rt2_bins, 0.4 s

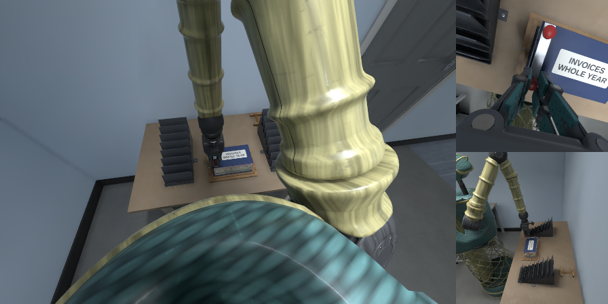R 477 -181 888, 0 0 -100, -35 -94 -1, 13. Base. Head -30 54. Camera 113 -37 1477, 51 -29 -81, -50 -87 0

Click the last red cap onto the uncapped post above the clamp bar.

0 128 128 124 128 128 128 255 128 128 128 128 128
